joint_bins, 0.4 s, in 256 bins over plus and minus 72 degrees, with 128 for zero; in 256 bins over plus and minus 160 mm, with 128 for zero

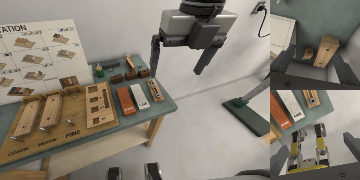R joints 115 42 -82 120 -61 101 -98, 316 -130 225, 0 0 -100, 0 -100 0, 110. L joints 122 96 -114 77 -92 71 -4, 400 649 97, 43 10 -90, -24 97 -1, 76. Torso joints 391. Base. Head -5 48. Camera 118 -7 382, 66 -6 -75, -9 -100 0

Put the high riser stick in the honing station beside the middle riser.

128 128 128 128 128 128 128 255 112 108 118 95 154 107 111 186 128 128 128 128 128 128
